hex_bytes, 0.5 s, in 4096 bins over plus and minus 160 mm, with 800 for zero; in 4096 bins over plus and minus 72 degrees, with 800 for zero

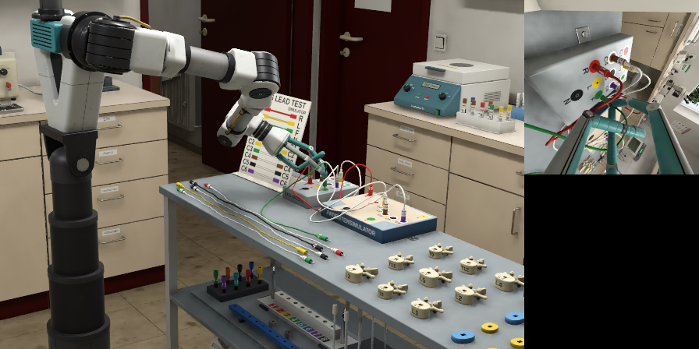R 187 680 2296, 81 57 -9, 56 -82 -13, 34, tips 0 53 154, 7 4 198, -7 5 198. Base. Camera 763, 0 28 96, 100 -2 0

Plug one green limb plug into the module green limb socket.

7F5718857800800800DCB800800800800800800800800800800800800
